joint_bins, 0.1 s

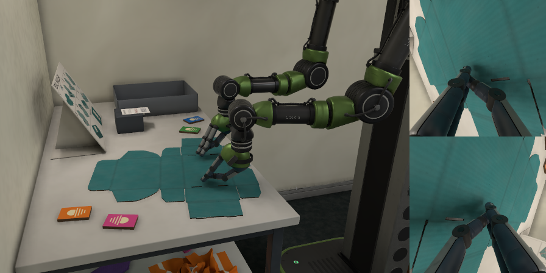R joints -5 1 92 0 -95 -15, 547 -162 823, 58 21 -79, 75 26 62, 0, tips 0 19 141, 12 22 158, -12 22 158. L joints -16 12 78 -1 -92 -25, 587 43 822, 47 -40 -79, -59 52 -62, 0, tips 0 -17 141, 12 -21 158, -12 -21 158. Torso joints 694. Base. Camera 897 1010 1375, -26 -89 -38, -96 28 0

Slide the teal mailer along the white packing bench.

128 128 126 128 130 128 0 128 128 128 128 128 128 128 128 128 128 128 126 128 130 128 0 128 128 128 128 128 128 128 128 128 128 128 128 128
